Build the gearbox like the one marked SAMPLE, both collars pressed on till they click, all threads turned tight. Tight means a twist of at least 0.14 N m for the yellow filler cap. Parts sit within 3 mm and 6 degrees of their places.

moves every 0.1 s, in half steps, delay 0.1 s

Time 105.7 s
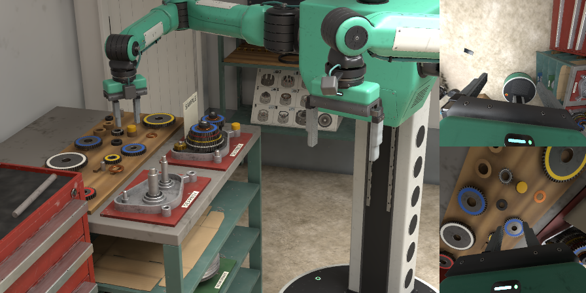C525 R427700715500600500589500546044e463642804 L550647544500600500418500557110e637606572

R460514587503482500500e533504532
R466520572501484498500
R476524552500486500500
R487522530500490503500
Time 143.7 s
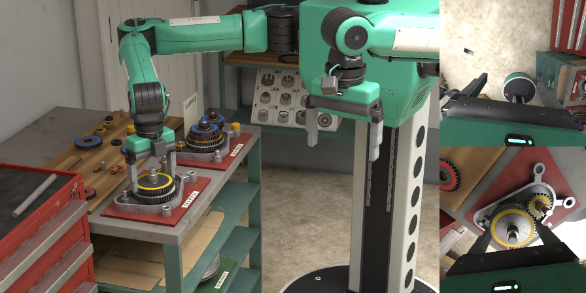C525 R453708636500600500578500563096e437643729 L550647543500600500418500557110e638606572

R502500501
hold
hold
R503502500500500500510
R503502500500500500506
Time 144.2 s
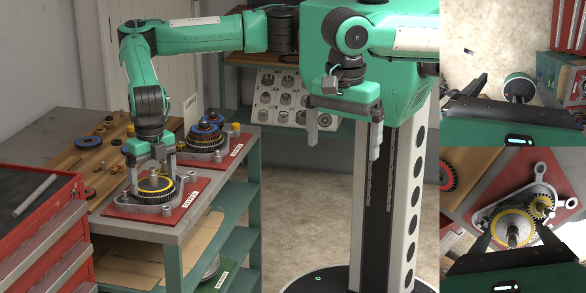C525 R453709636500600500578500563096e437643729 L550646543500600500418500557110e638606572

hold
R502498501
R500490503
R500474503
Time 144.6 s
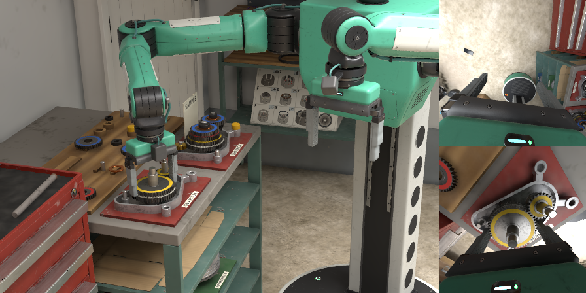C525 R453710636500600500578500563102e437643728 L550647543500600500418500557110e638606572

R502450501
R502422501
R479420504500498500500
R443442510e500472510
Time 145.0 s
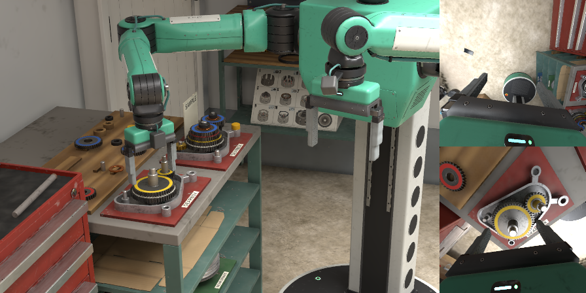C525 R453702636500600500578500563102e437640729 L550647543500600500418500557110e638606572

R413472513500496500500e499486514
R402496514
R401516516502496501466
R405528514502496501500
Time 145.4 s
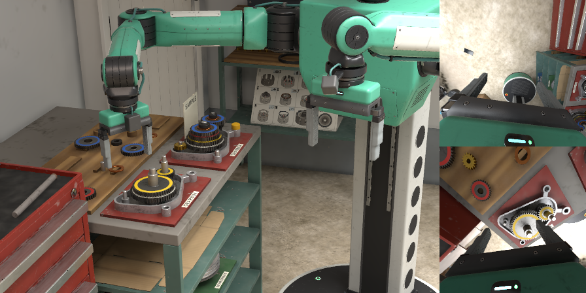C525 R439692638501600500576500565102e437637733 L550646543500600500418500557110e638606572

R410536513499496502500
R419542512499496502500
R434542511
R457540508502498501500
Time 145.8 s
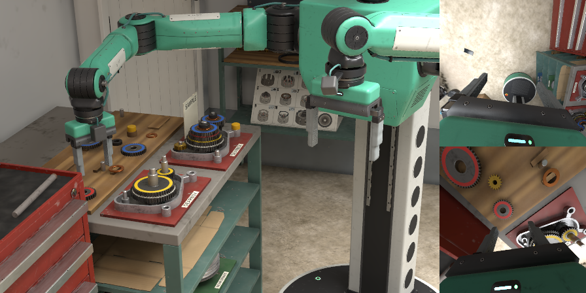C525 R415700641501600500574500567068e437640733 L550646543500600500418500557110e638606572

R478532503
R494520501499498502500
R500508500
hold
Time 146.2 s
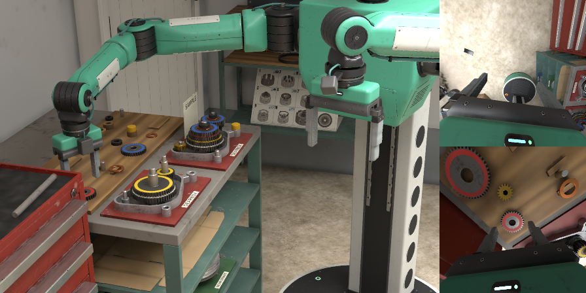C525 R409707642501600501573499568068e437643731 L550647543500600500418500557110e638606572

hold
hold
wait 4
R502510501
R503524500
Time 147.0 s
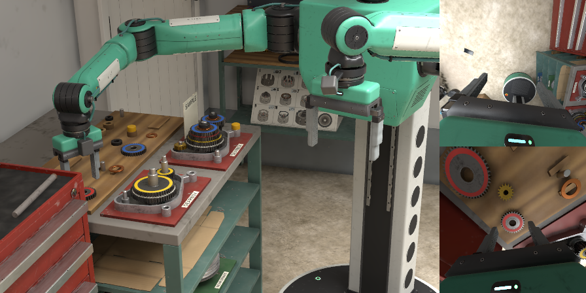C525 R409708641500600500573500568068e437643731 L550646543500600500418500557110e638606572

R504534501
R503534502
R502524501
R502512501
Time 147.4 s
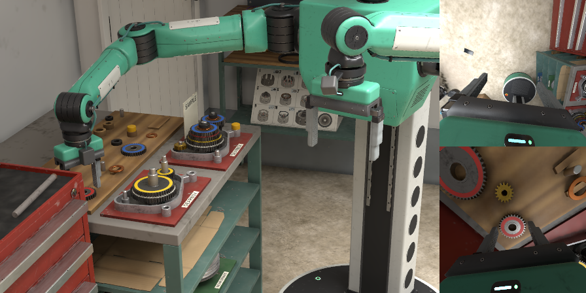C525 R409715641500600500573500568068e437646731 L550646543500600500418500557110e638606572

hold
hold
hold
R503498500500500500460
R503498500500500500460
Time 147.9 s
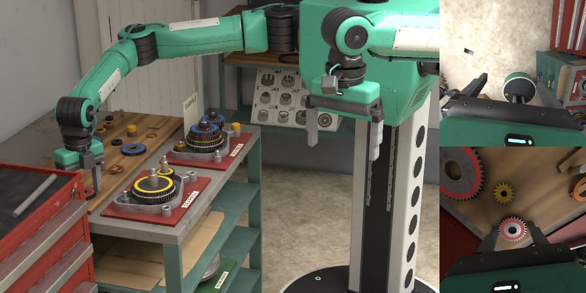C525 R409717641500600500573500568068e437647730 L550646543500600500418500557110e638606572

R502498501500500500460
R502496501500500500490
R502488501500500500490
R502474501500500500490
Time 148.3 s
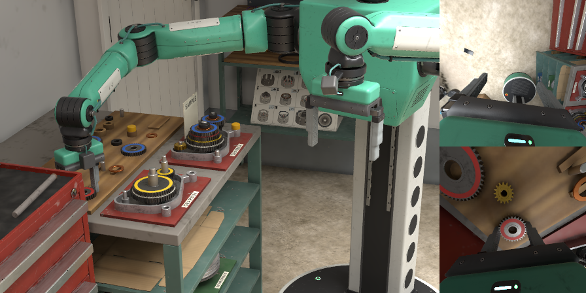C525 R409717641500600500573500568055e437647730 L550646543500600500418500557110e638606572

R515454504e499478504
R537438508
R559436514
R578444519
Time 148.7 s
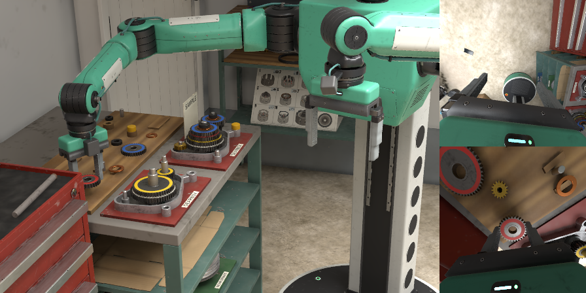C525 R412709642500600500573500568055e437643733 L550646543500600500418500557110e638606572

R589452521
R593452522500500500500
R594454521
R596456522
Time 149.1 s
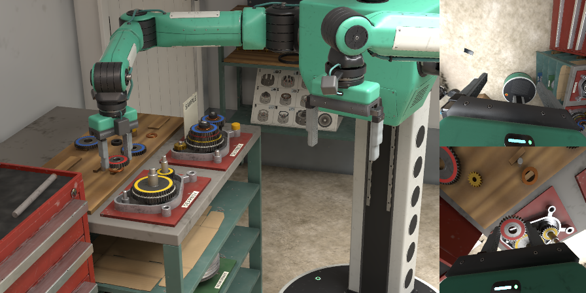C525 R433697647499600500573501568055e437639741 L550646543500600500418500557110e638606572

R594464521
R592474521e501488506
R578488519e500490503
R558506513
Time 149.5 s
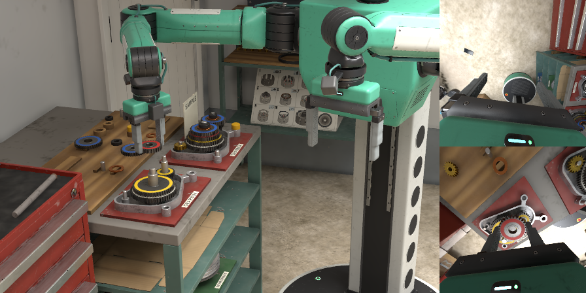C525 R452690652499600500573501569055e437637745 L550647543500600500418500557110e638606572

R537516508
R516516505
R504508501
hold
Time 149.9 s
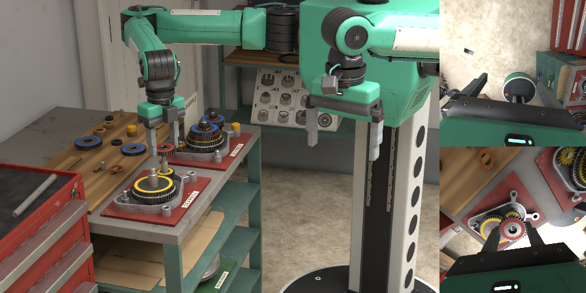C525 R458694653500600500573500568055e437637745 L550646543500600500418500557110e638606572

hold
hold
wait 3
R502508501
R502518501
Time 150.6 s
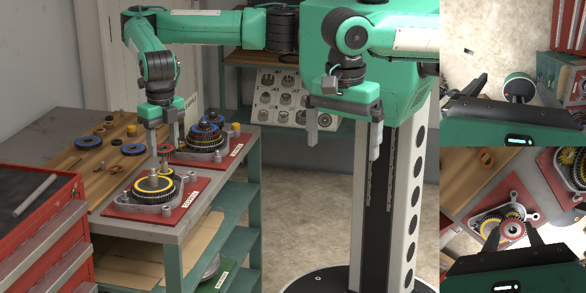C525 R458694653500600500573500568055e437638745 L550646543500600500418500557110e638606572

R502520501
R502518501
R503512502
R503510502
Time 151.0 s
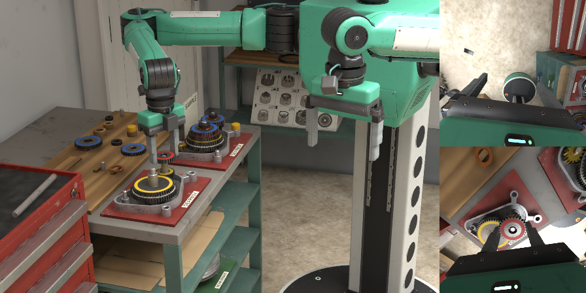C525 R458699653500600500573500568055e437639745 L550646543500600500418500557110e638606572

R502516501
R502522501
R503524500
R503520500
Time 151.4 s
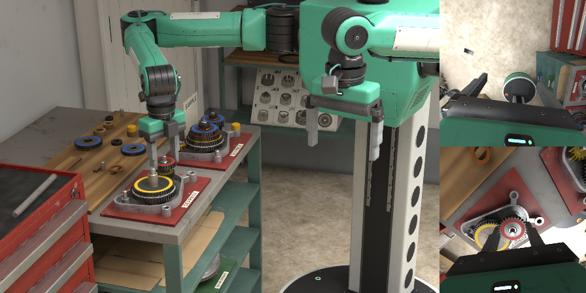C525 R458703653500600500573500568055e437641745 L550646543500600500418500557110e638606572

R502514501
R502508501
hold
hold
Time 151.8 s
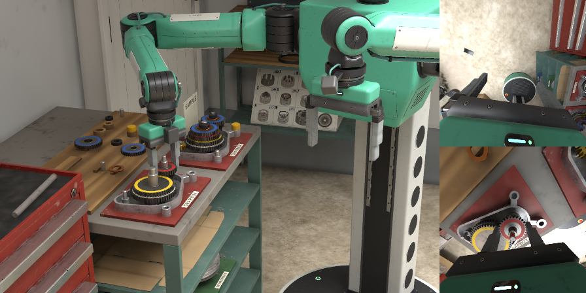C525 R458707653500600500573500568055e437642744 L550646544500600500418500557110e638606572

R502500501500500500510
R502500501500500500507
hold
hold
R502490501
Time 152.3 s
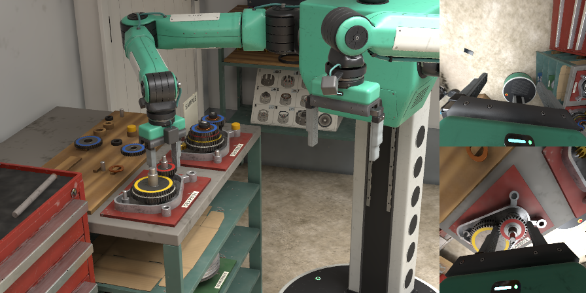C525 R458707653500600500573500568062e437642744 L550646543500600500418500557110e638606572

R503476502
R499452502
R490428500e500472500 Le494502498
R466430499
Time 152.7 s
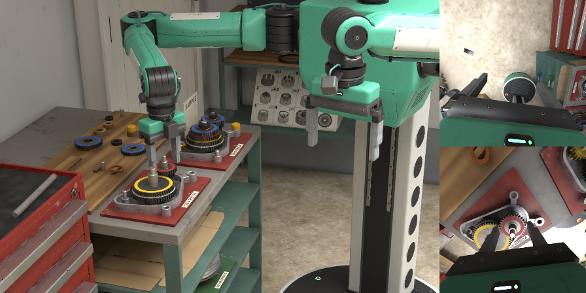C525 R458702653500600500573500568062e437641745 L550647543500600500418500557110e638606572

R432458501
R407484501500500500534
R400500500
R400508500
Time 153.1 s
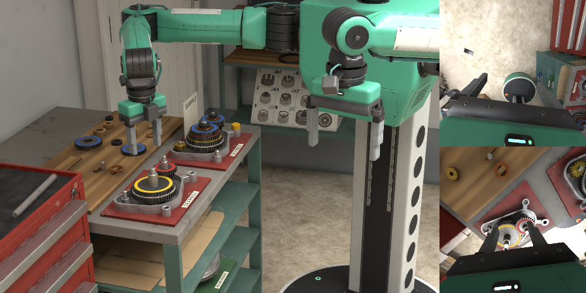C525 R444692653500600500573500568066e437637747 L550646543500600500418500557110e638606571

R400512500
R401514499
R403516500
R403516500e498500466
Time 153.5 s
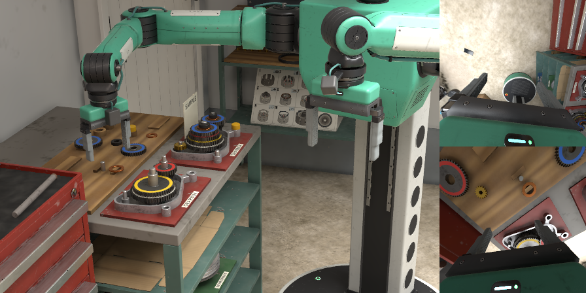C525 R422694652501600500573500568096e437639746 L550646543500600500418500557110e638606571

R403516500
R401516499500500503500
R401518499
R404516498
